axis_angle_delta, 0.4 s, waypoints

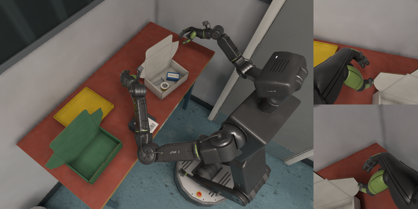R 659 -235 1074, 36 70 -61, 89 -46 0, 37, tips 15 21 124, 23 73 125, 6 73 126, -10 40 66, -22 39 60. L 653 187 1069, 38 -70 -61, -88 -48 1, 38, tips 15 -21 124, 24 -73 125, 6 -73 125, -10 -40 66, -22 -39 60. Base. Camera 44 604 1969, 35 -37 -86, -68 -73 3

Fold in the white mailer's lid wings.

right position: 0.0 3.4 -1.2; rotation: 0.15 0.43 0.89 0.1; gripper: 2.4; thumb: 0.0 0.6 0.0; index: 0.0 -0.7 0.0; middle: 0.0 -0.9 -0.1; ring: 0.0 0.0 0.0; little: 0.1 0.0 -0.1
left position: 0.3 -3.8 -1.0; rotation: 0.05 0.68 -0.73 0.1; gripper: 2.4; thumb: 0.0 -0.7 0.0; index: 0.0 0.8 0.0; middle: 0.0 0.7 0.0; ring: 0.0 0.0 -0.1; little: 0.0 0.0 0.0
base: 0.0 0.0 0.0
